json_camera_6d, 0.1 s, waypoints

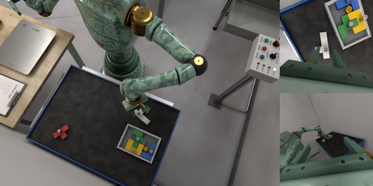R -486 -392 845, 60 78 -18, -80 58 -15, 110. L -6 96 956, 15 56 82, -87 46 -16, 40. Base. Camera 1963, 0 -32 -95
{"right": {"position": [-0.486, -0.392, 0.845], "rotation": [0.008, -0.236, -0.972, -0.798, 0.585, -0.149], "gripper": 0.110}, "left": {"position": [-0.006, 0.096, 0.956], "rotation": [0.466, 0.690, -0.554, -0.873, 0.462, -0.159], "gripper": 0.040}, "base": [0.000, 0.000, 0.000]}

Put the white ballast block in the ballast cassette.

{"right": {"position": [-0.486, -0.392, 0.845], "rotation": [0.009, -0.237, -0.972, -0.798, 0.584, -0.149], "gripper": 0.110}, "left": {"position": [-0.006, 0.096, 0.958], "rotation": [0.466, 0.693, -0.550, -0.873, 0.461, -0.157], "gripper": 0.040}, "base": [0.000, 0.000, 0.000]}
